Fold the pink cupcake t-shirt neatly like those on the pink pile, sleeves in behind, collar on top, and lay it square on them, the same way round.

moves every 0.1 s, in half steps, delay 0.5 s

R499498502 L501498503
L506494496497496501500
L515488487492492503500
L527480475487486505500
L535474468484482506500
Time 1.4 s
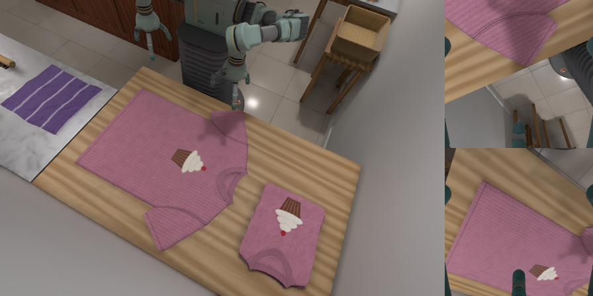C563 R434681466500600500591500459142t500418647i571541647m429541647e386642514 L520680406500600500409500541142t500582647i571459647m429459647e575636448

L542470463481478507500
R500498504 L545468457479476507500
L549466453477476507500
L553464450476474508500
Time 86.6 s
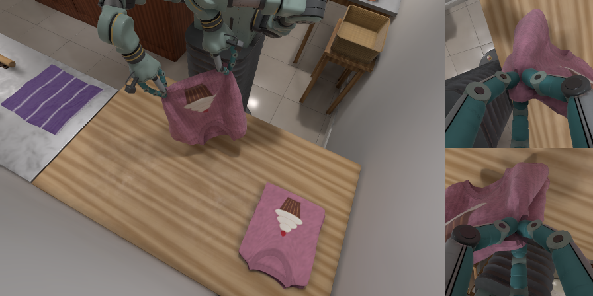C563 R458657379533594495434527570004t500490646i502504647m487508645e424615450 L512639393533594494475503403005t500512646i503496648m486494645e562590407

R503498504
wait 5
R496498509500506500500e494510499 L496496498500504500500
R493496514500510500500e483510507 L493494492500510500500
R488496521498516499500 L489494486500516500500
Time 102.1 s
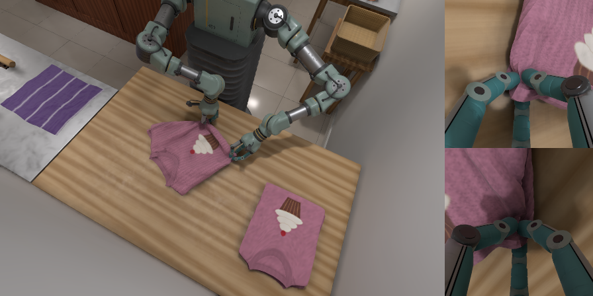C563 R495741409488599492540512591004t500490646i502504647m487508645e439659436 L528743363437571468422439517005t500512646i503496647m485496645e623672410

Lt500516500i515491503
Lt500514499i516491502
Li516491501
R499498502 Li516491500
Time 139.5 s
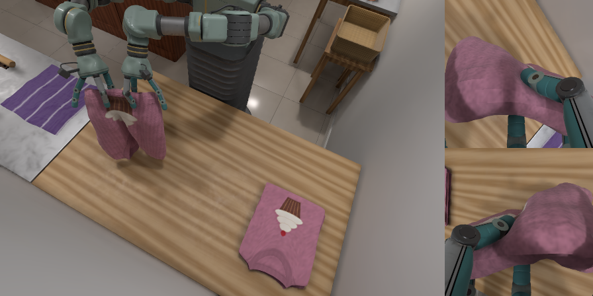C563 R412662368520578440452561563067t500487648i588551635m495508646e393631472 L437662367486579440450442436059t500511648i579454642m494492647e516613406

R476514457481514502500 L476512444481514502500
R480510464484512501500 L481510451484512501500
R489508472487510500500 L486508464487510500500
R493504481 L492504476490506502500
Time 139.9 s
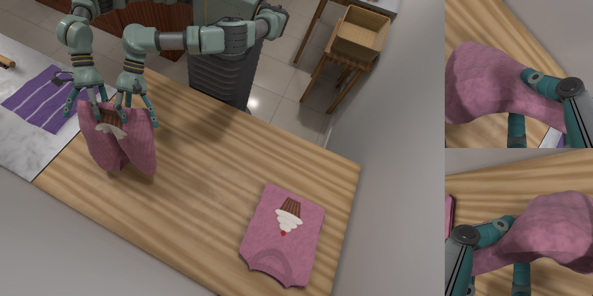C563 R406666357513569429457569559067t500487648i588551635m495508646e393637469 L431665354479570431444434450059t500511648i579454642m493492647e514619404

R497500492495504502500 L499502488
R501498498
hold
hold
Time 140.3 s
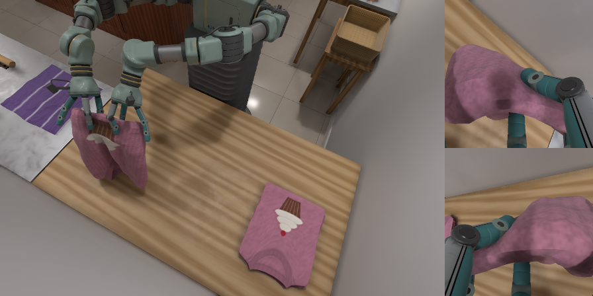C563 R402668350508562422461574555067t500487648i588551635m495508646e395640467 L427667345474563427441430460059t500511648i579454642m493492647e512625403

hold
hold
hold
L505496503
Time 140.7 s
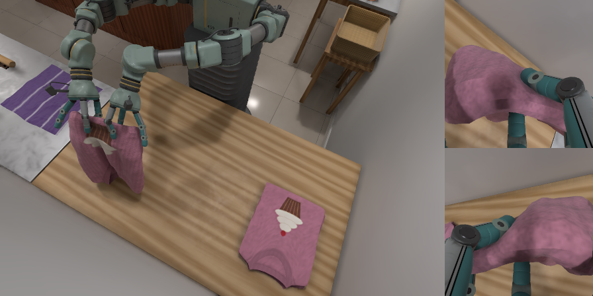C563 R401668349506561421462575554067t500487648i588551635m495508646e395641466 L426668343472561426441428463059t500511648i579454642m493492647e512626403

hold
hold
hold
hold
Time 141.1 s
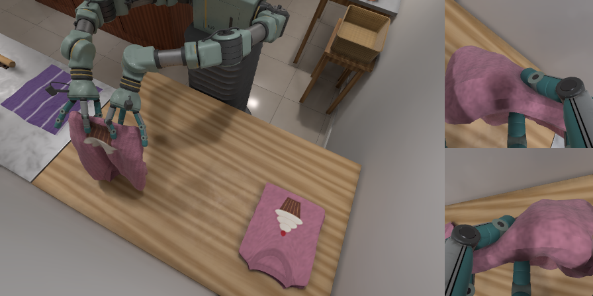C563 R401668349506561421462575554067t500487648i588551635m495508646e395641466 L426668343472561426441428463059t500511648i579454642m493492647e512626403

hold
hold
hold
hold
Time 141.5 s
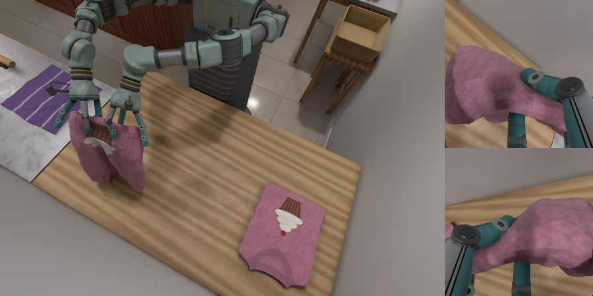C563 R401668349506561421462575554067t500487648i588551635m495508646e395641466 L426668343472561426441428463059t500511648i579454642m493492647e512626403

hold
hold
hold
hold
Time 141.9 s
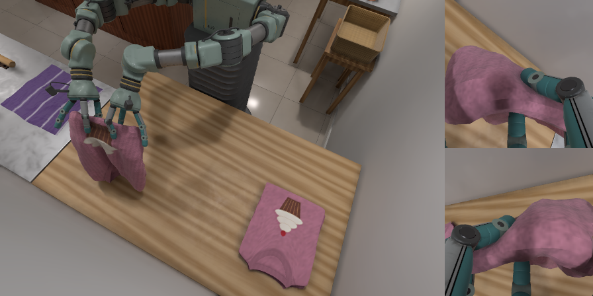C563 R401668349506561421462575554067t500487648i588551635m495508646e395641466 L426668343472561426441428463059t500511648i579454642m493492647e512626403

hold
hold
hold
hold
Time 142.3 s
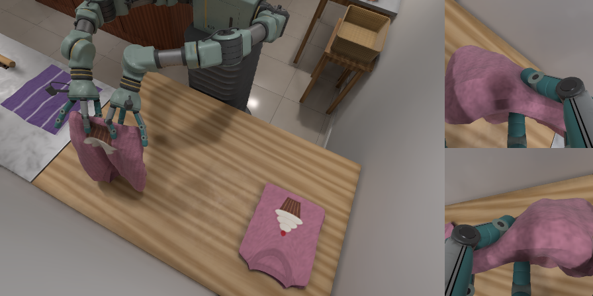C563 R401668349506561421462575554067t500487648i588551635m495508646e395641466 L426668343472561426441428463059t500511648i579454642m493492647e512626403

hold
hold
hold
hold
R506504512 L506504510
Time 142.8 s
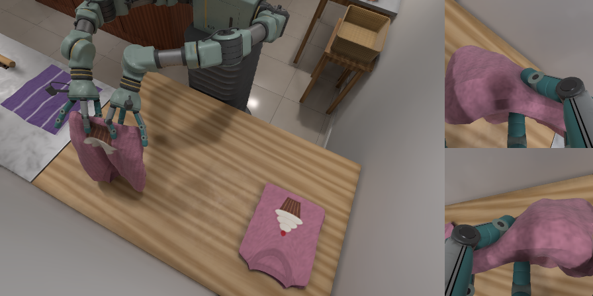C563 R401668349506561421462575554067t500487648i588551635m495508646e395641466 L426668343472561426441428463059t500511648i579454642m493492647e512626403

R508512520502498501500 L509514518503500499500
R509522527 L512522526
R509526531 L512526530505502498500
R510530534504498500500 L512530535505502498500
R510532538 L511532537507502499500
R512536539506498501500 L512536539507500499500
R513538542 L514538540507500499500
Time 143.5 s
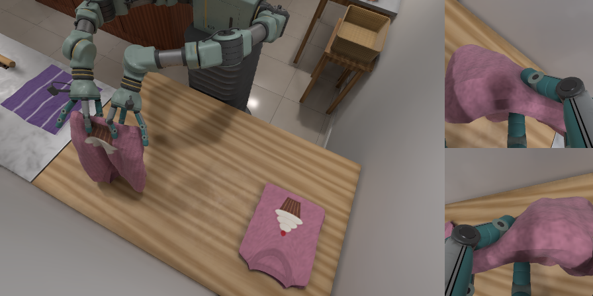C563 R402670351506561421461574554067t500487648i588551635m495508646e393642468 L427670345473562426441429462059t500511648i579454642m493492647e513626403

R514540545504498500500 L513540542508500497500
R513540546504496500500 L514542545508502497500
R513542546506496501500 L513544546508502497500
R512546548 L515546547508502497500
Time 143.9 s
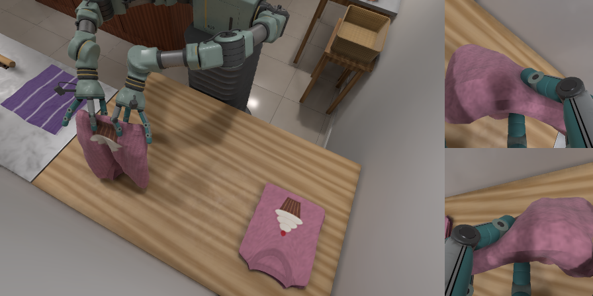C563 R403676356507563422461573556067t500487648i588551635m495508646e390644472 L428675351472565429440430460059t500511648i579454642m493492647e514627401

R516548550505498503500 L516548550510502498500
R515548552506498501500 L516548550510502498500
R516548554506496501500 L515550552510502498500
R514550553506496501500 L515550552510500498500
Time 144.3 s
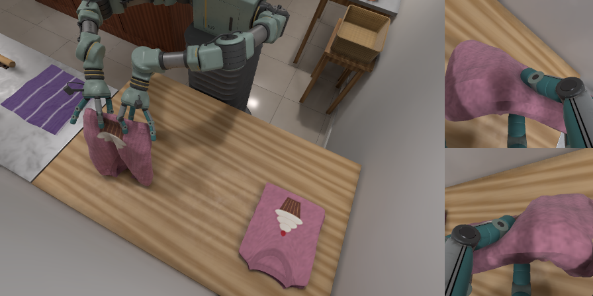C563 R404682362508564424460572557067t500487648i588551635m495508646e387646476 L429682357473567431439433458059t500511648i579454642m493492647e515628401

R513552555506496501500 L517552553510500498500
R515552556506496501500 L516552554510500498500
R515554556508498502500 L516554554510502498500
R517552557508496502500 L516554554510502498500
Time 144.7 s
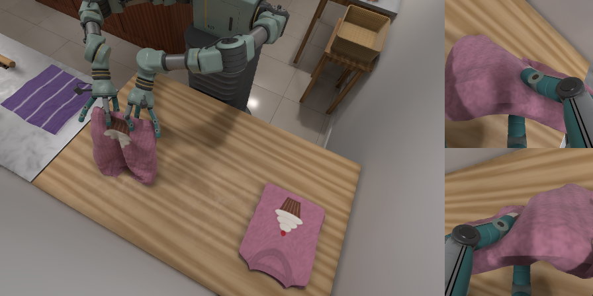C563 R406690370508567426458570558067t500487648i588551635m495508646e384649482 L431690365473571435438435455059t500511648i579454642m493492647e516630399

R515554556 L515552556510502498500
R515552556505496503500 L515552556510502498500
R515554556 L515554556510502498500
R515552556505496504500e491520531 L516552554510502498500
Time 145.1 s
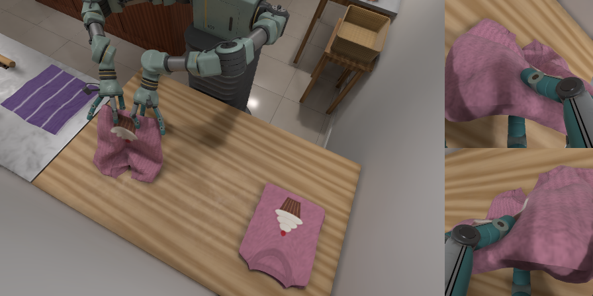C563 R408700380509570429457567560067t500487648i588551635m495508646e381653489 L433700374473575440437439452059t500511648i579454642m493492647e515634399

R515552556505496504500e492516530 L516552554510502498500
R516550554 L516552554510502498500
R516550554503496504500 L515552552508502497500
R516550554504496502500 L515550552508502497500
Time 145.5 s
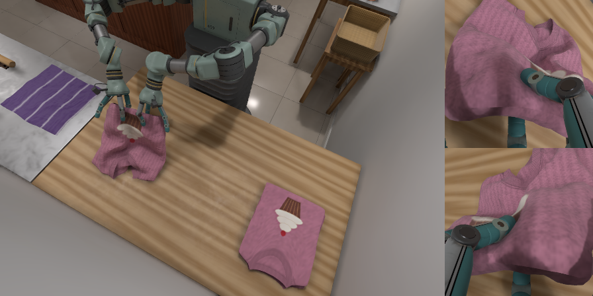C563 R409708388510572431455565561067t500487648i588551635m495508646e380656494 L435708382474578444436442449059t500511648i579454642m493492647e515637398

R512548553505496504500 L513548551507502499500
R513548551505496503500 L513548551509502500500
R514546549503496504500 L514546549509502500500
R514546549504496502500 L516544545507502499500
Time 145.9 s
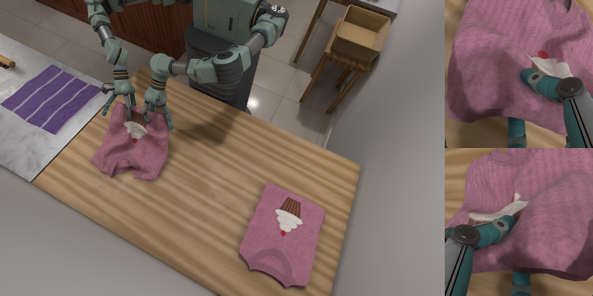C563 R412718398509574433452562562067t500487648i588551635m495508646e378660500 L437718392474582449435446447059t500511648i579454642m493492647e513644398

R513542546503496504500 L514542545507502499500
R512540544 L512540544507500499500
R511538541503498504500 L511538541507500499500
R512536539504498502500 L512536539507500499500
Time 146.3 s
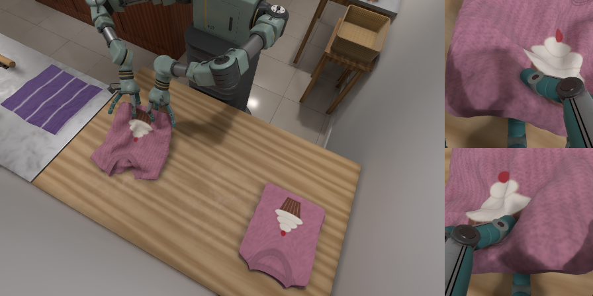C563 R413726405509575435450560562067t500487648i588551635m495508646e377663504 L438726399474584452434448446059t500511648i579454642m493492647e512648399

R511532537504498502500 L512534535505502498500
R509530536504498502500 L511530532505502498500
R509526531503498504500 L509528531505502498500
R508524529 L508524529
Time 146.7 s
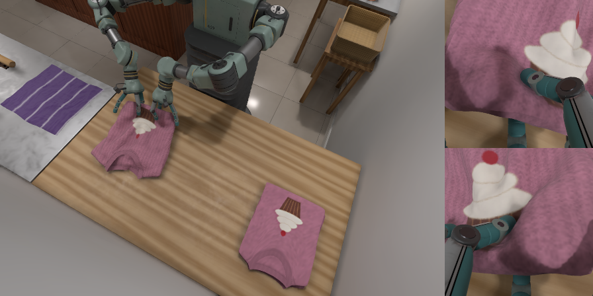C563 R415733412510576436448559562067t500487648i588551635m494508646e377667509 L440733406474586456433451444059t500511648i579454642m493492647e511653400

R507516519
R504506511500498500500 L506506512
L505500504
hold
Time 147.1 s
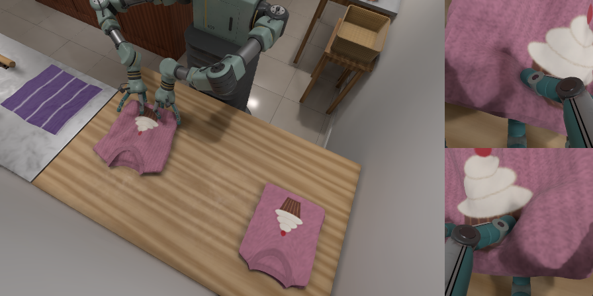C563 R416740419509578438447557563067t500488648i588551635m494508646e377670513 L441740413475588459432454443059t500511648i579454642m493492647e510658401

hold
hold
hold
hold
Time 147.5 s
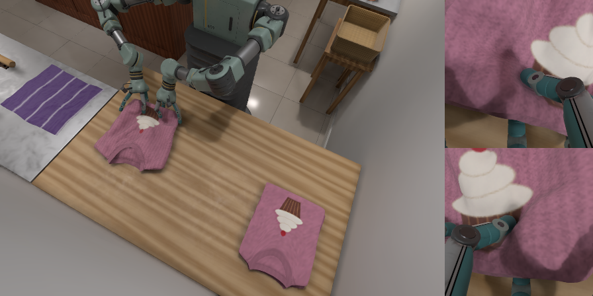C563 R416742421509578438446556562067t500488648i588551635m494508646e377672514 L442742415475588460432455443059t500511648i579454642m493492647e509660402

R502498501 L501498498
hold
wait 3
R501496503
hold
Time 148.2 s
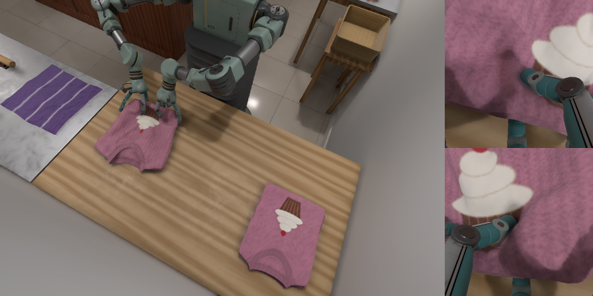C563 R416742421510578438446556562067t500488648i588551635m494508646e377671514 L442742415475588460432455443059t500511648i579454642m493492647e509660402

hold
hold
hold
hold
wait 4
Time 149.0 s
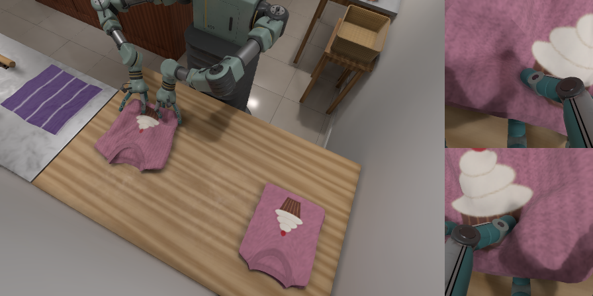C563 R416742421510578438446556562067t500488648i588551635m494508646e377671515 L442742415475588460432455443059t500511648i579454642m493492647e509660402

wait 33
Rt500492498
hold
Rt500478505
Rt500479504
Rt500478503
Rt500478501
Rt500478499
Rt500478498
Rt500478496
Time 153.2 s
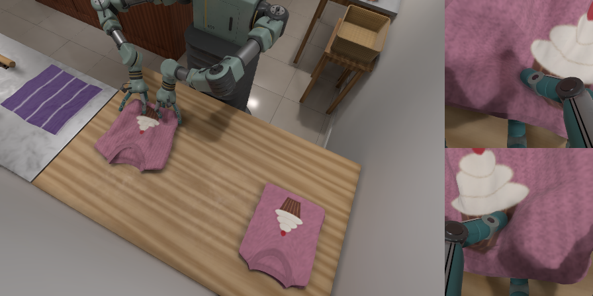C563 R416742421510578438446556562078t500468651i588551635m494504645e377671515 L442742415475588460432455442059t500511648i579454642m493492647e509660402

Rt500478495
Rt500478493
Rt500481493
Rt500486494
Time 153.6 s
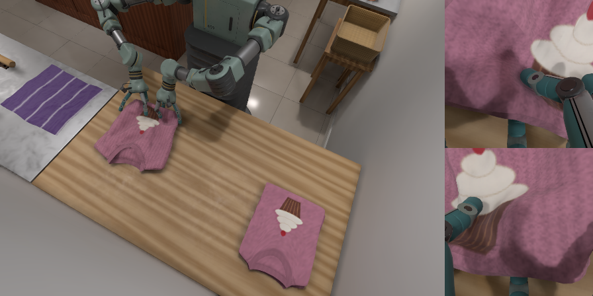C563 R416742421510578438446556562093t500445651i588551635m494503645e377671515 L442742415475588460432455443059t500511648i579454642m493492647e509660402

Rt500491496
Rt500493497
R507498508t500494498
R510498520t500495498e499496506
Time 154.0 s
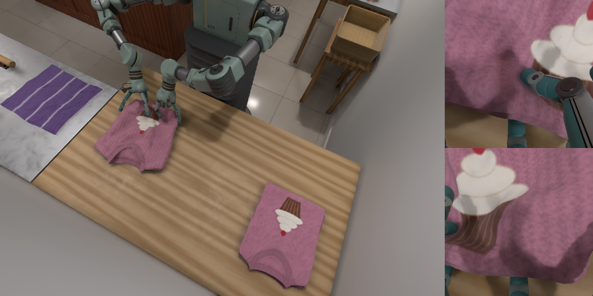C563 R416742421510578438446556562111t500418645i588551635m494503645e377671515 L442742415475588460432455442059t500511648i579454642m493492647e509660402

R515496534t500494497
R518496546t500493495
R517494553t500493495
R515496556t500496497
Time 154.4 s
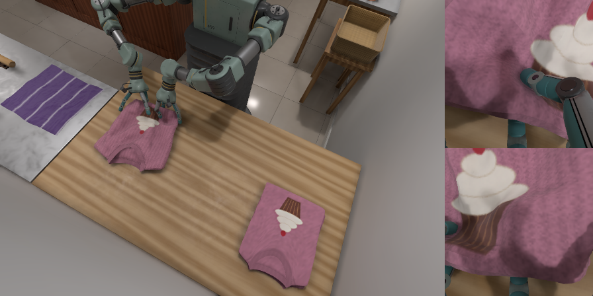C563 R416742421510578438446556562120t500405639i588551635m495503645e377671515 L442742415475588460432455442059t500511648i579454642m493492647e509660402

R507492550t500499499
R499492539503500499500
R487488527506500496500
R479484521510500494500t500501500
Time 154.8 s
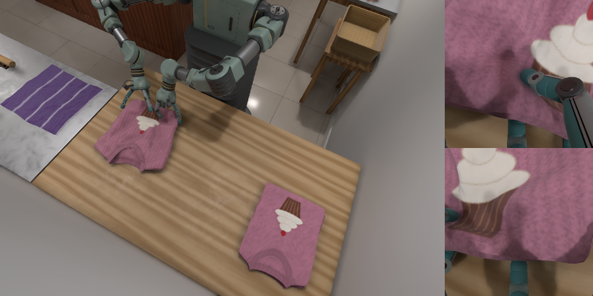C563 R418742426510578438446556562125t500397635i588551635m495503645e377671517 L442742415475588460432455442059t500511648i579454642m493492647e509660402

R469478518512498493500
R464472518513498491500
R460466518511498490500
R457462519511500490500t500501501
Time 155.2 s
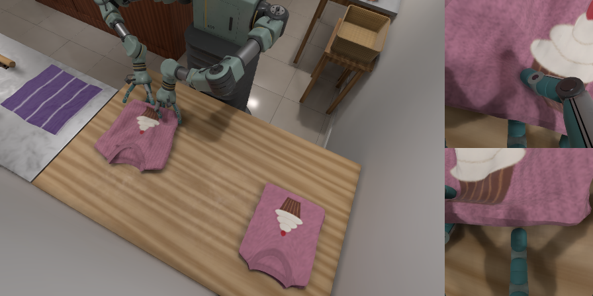C563 R418741435510578439446556563126t500395634i588551635m495503645e376669526 L442742415475588460432455443059t500511648i579454642m493492647e509660402

R457460519511498490500
R457460519511498492500
R463462518510498494500
R468466516507500495500t500499500
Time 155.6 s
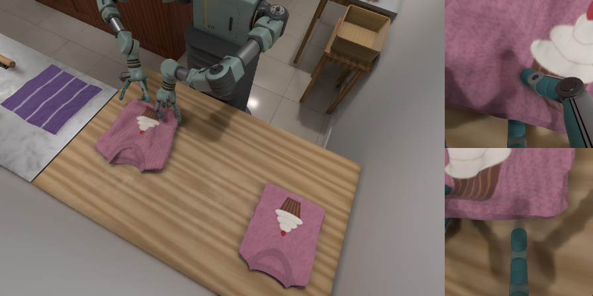C563 R413738437514582444448554566125t500396634i588551635m495503645e376665528 L442742415475588460432455442059t500511648i579454642m493492647e509660402

R479474512504500495500
Rt500499499
Rt500499499
hold
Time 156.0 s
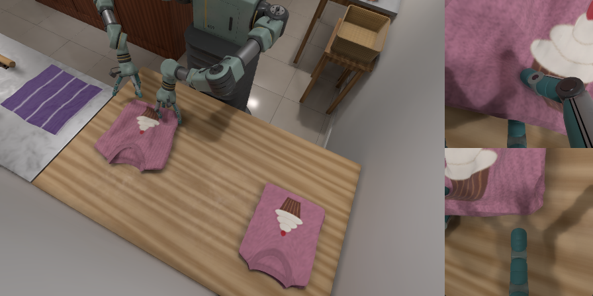C563 R406732440519584449450553569125t500397635i588551635m495503645e375660533 L442742415475588460432455443059t500511648i579454642m493492647e509660402

Rt500500501
Rt500500501
Rt500501500i493496506m494504500
Rt500499499i486492509
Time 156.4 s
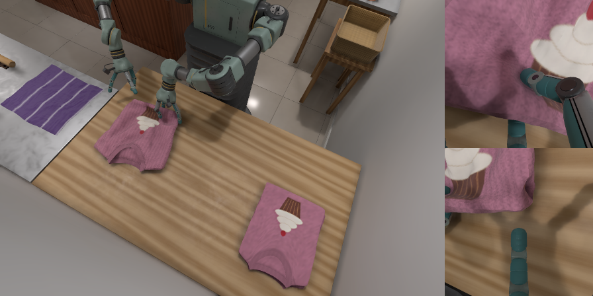C563 R402729442521585451451552570125t500396634i588551635m495503645e376657536 L442742415475588460432455443059t500511648i579454642m493492647e509660402

Rt500500499i486492509m488507504
Rt500501500i486492508m486508506
Rt500501500i485491506m486508505
Ri485491506m485508504
